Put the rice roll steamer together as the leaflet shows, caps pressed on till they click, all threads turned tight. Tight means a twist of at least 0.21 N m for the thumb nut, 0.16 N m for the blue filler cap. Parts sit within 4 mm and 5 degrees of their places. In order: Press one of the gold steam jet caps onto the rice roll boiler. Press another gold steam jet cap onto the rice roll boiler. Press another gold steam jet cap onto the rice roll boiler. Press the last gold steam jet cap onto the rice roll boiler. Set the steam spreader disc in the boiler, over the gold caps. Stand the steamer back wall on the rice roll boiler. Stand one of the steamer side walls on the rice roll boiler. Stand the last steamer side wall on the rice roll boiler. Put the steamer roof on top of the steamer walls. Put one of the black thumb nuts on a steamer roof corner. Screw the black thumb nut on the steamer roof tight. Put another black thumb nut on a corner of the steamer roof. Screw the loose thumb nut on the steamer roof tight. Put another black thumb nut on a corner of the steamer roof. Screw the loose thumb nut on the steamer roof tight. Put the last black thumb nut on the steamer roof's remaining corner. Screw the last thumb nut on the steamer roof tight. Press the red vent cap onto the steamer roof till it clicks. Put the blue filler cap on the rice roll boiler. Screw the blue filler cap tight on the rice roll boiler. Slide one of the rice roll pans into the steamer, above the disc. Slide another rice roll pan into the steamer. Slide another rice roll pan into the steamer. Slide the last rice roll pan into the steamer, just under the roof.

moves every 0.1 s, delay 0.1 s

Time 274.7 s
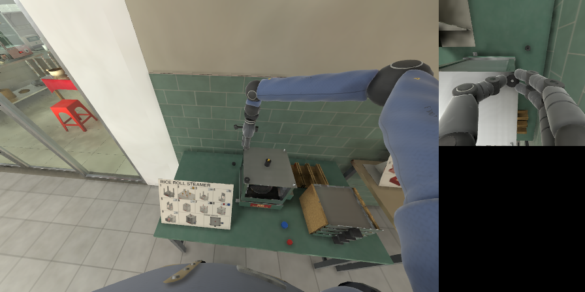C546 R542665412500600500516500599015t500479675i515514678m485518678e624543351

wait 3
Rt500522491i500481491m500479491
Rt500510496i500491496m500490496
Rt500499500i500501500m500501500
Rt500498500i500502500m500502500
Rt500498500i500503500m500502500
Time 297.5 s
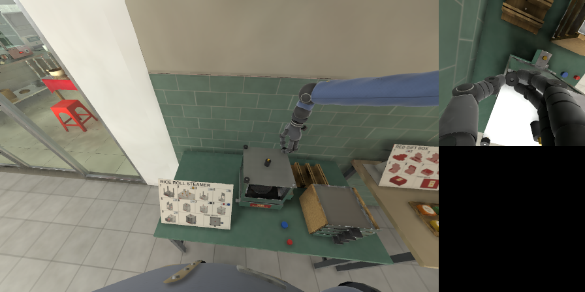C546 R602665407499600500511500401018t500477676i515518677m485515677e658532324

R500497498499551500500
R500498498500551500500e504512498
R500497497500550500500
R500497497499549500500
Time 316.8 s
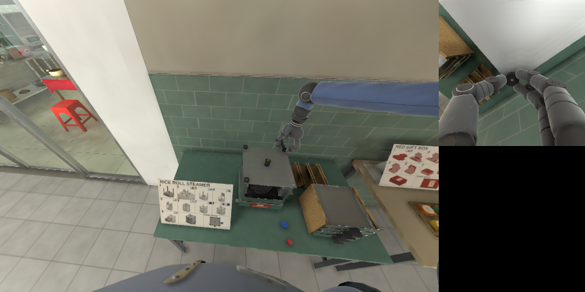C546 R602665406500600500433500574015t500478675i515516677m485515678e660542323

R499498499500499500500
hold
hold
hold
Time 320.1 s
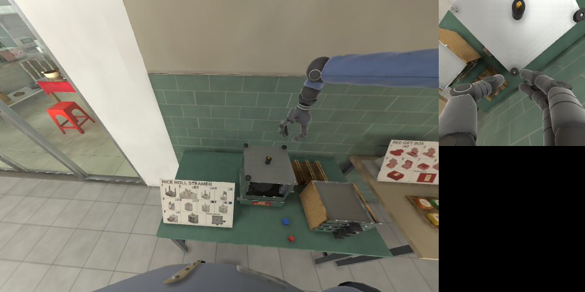C546 R601640406500600500436500576031t500473676i515526678m485526678e659522321

B478552474
B476557471
B475562469
B474564469
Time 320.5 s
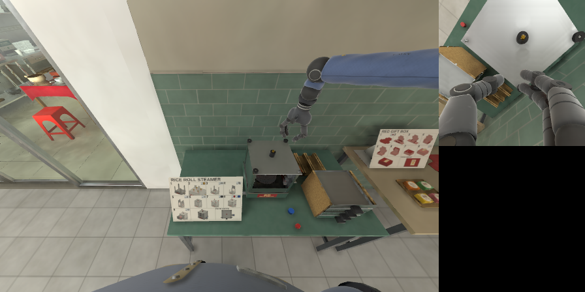C546 R601640407500600500436500577031t500473676i515526678m485526678e661522323

B473564469
B474562469
B475559470
B477555473
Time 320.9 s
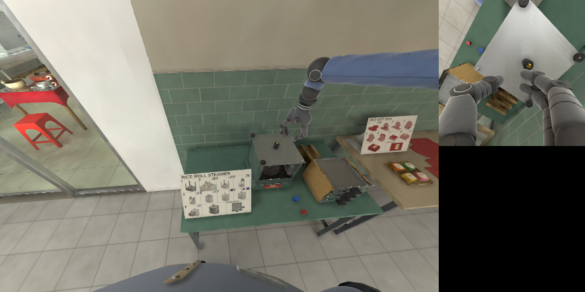C546 R602640407500600500436500577031t500473676i515526678m485526678e662522323

B480547477
B483540480
B487531485
B491521490
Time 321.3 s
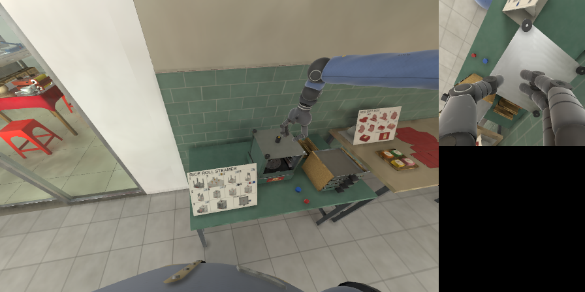C545 R603640407500600500436500577031t500473676i515526678m485526678e662522322

B495511494
hold
hold
hold
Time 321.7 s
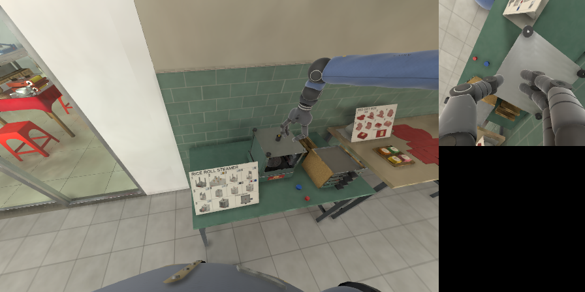C546 R603640407500600500436500577031t500473676i515526678m485526678e660523320

hold
hold
R497497498
hold
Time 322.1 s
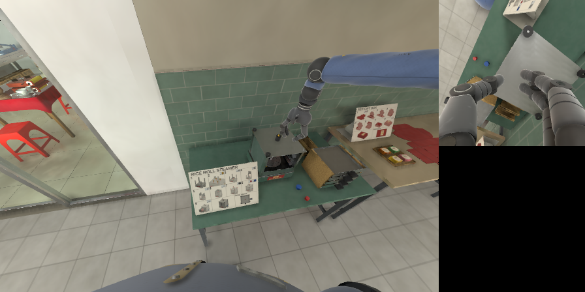C546 R602640407500600500436500576031t500473676i515526678m485526678e659522320

hold
hold
hold
R497489499t500495500i500505500m500505500
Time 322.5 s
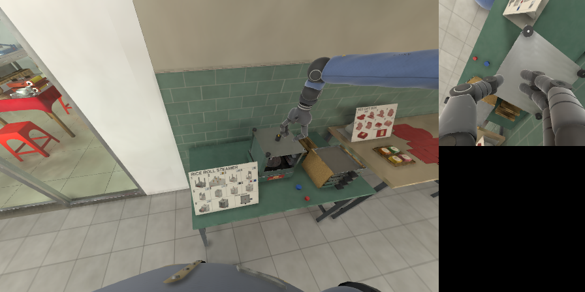C546 R602640407500600500436500577031t500473676i515526678m485526678e659522320

R494482498500499500500
R482488498500494500500
R469502498500489499500m500501500
R457515498500486499500e479504523
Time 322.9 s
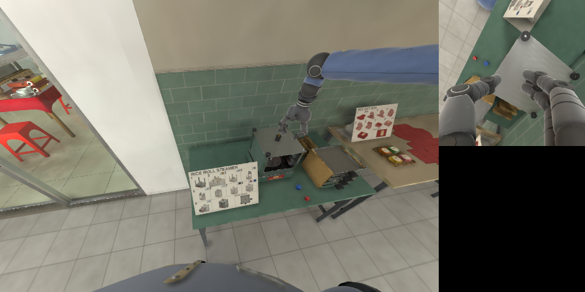C546 R597636407500600500431500573040t500468676i515530678m485531678e658520320

R452522498500485500500e476507526
R449525497500483500500e475511527
R450524497500483500500e475513526
R449525496500483501500e473513526
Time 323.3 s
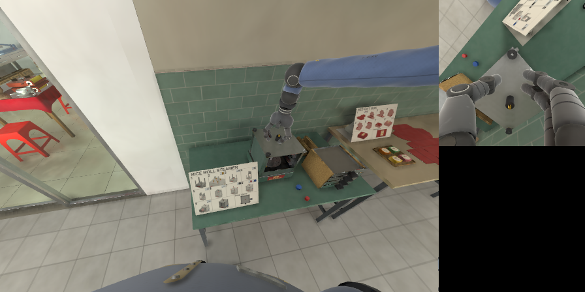C546 R578646406501600500416501555040t500468676i515530678m485531678e649522330

R450524497500483501500e471513526
R449525497500483501500e469513526
R449525497501483500500
R449525497501483500500
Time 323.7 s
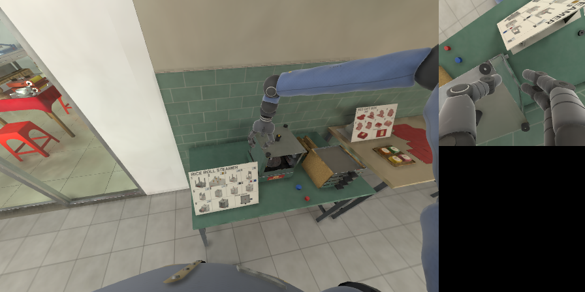C546 R557657405500600499405500533040t500468676i515530678m485530678e636526342

R449525498500483501500
R449525498500483501500e463517523
R450524497501484500500e460514522
R449525496501483500500e458515521
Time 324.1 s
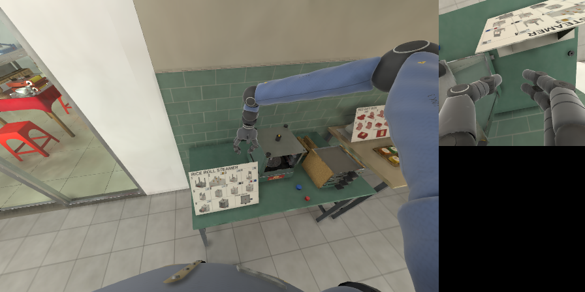C546 R536668405501600499400501508040t500468676i515530678m485530678e620533352

R449525497501483501500e459517519
R450525498500483501500e459517517
R450525497500483501500e456517516
R450525497501483500500
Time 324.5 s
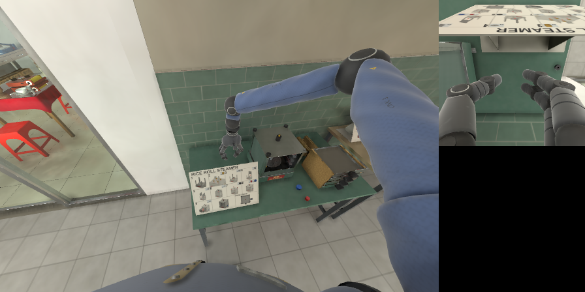C546 R515680404500600499401500483040t500468676i515530678m485530678e602538361

R450524498501484500500
R450525497501484500500
R450525497501483500500e451519509
R450525497501483501500e449518507
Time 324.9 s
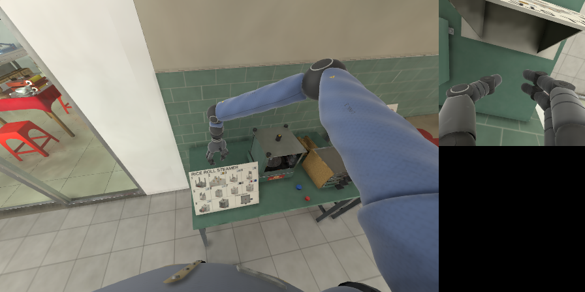C546 R495691403501600500408500460040t500468676i515530678m485530678e582546366

R448525498500483501500
R450525497501483500500
R450528496501483500500
R451526498501483501500e447520498
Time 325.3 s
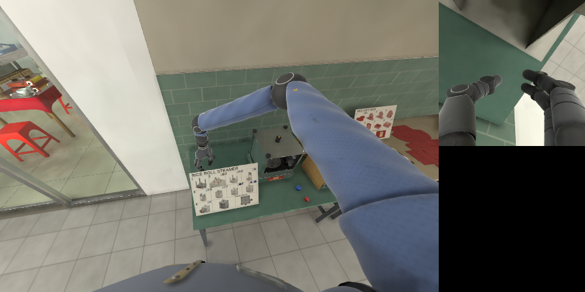C546 R474705402501600499422500438040t500468676i515530678m485530678e559556368

R454529498501483501500e453530496
R464536498501482501500e466543494
R477540499501483501500e478552493
R490541499501488500500e488546491
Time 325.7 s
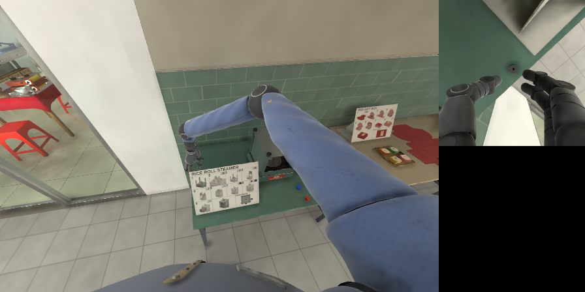C546 R457716402500600499440499420040t500468676i515531678m485530678e541565366

R498534499501493500500e495538492
R500525499e500530493
R501517498e501524495
R500508499501500500500e502513496
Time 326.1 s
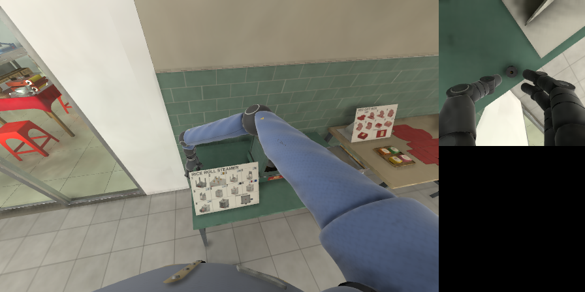C546 R456730402500600499448500415040t500468676i515531678m485530678e537582363

hold
hold
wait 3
R501499500
hold
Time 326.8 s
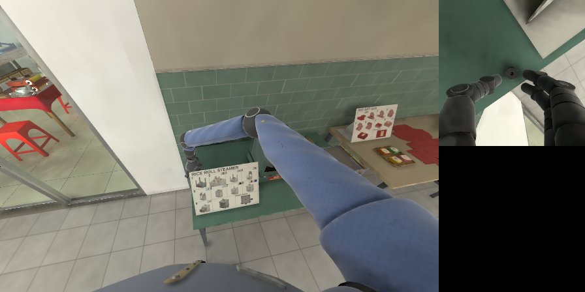C546 R456732402500600500448500415040t500468676i515531678m485530678e538585363

hold
hold
R501506498
R503513498
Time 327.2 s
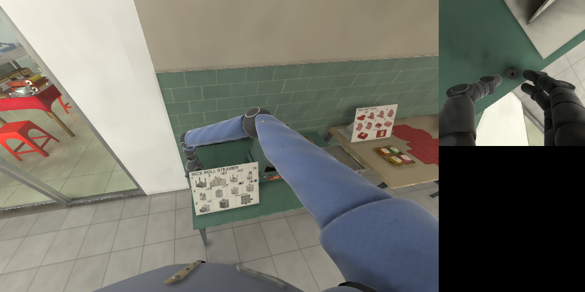C546 R456732402500600500448500415040t500468676i515531678m485530678e538585363

R504516498
R503512498
R501507498
hold
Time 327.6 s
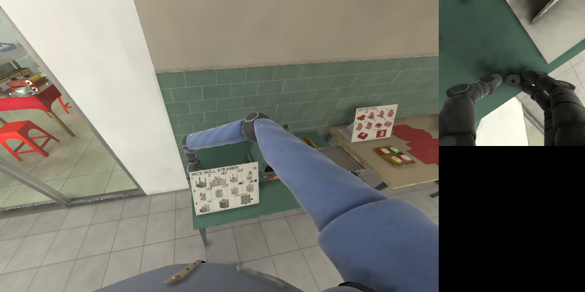C546 R457738401500600500448500415040t500468676i515531678m485530678e537589362

hold
hold
Rt500508500i500492500m500492500
Rt500511500i500489500m500488500
Rt500511500i500489500m500488500
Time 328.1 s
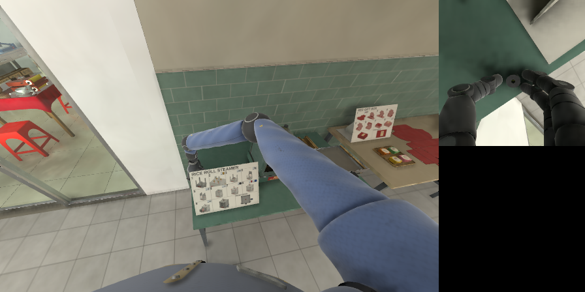C546 R457738401500600500448500415033t500472676i515527678m485527678e537590362

Rt500504500i500497500m500497500
Rt500507498i500496499m500495498
Rt500516493i500489496m500487495
Rt500525488i500481492m500480491
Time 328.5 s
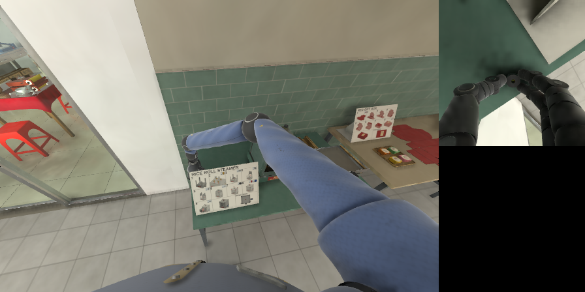C546 R458738401500600500448500415020t500478676i515521678m485521678e537590362

Rm500479491
Rt500524489i500482493m500477491
Rt500524489m500477491
hold
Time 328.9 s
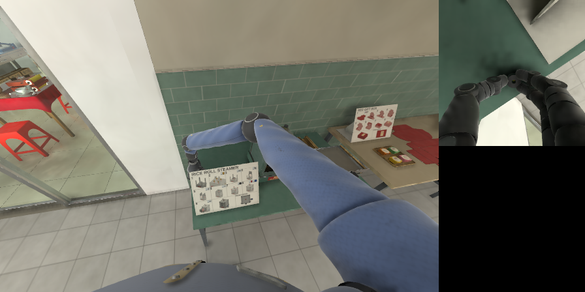C546 R458738401500600500448500415015t500481675i515516676m485520678e537590362

Rt500524489m500475490
Rt500525488m500474489
R500494499
R500485499
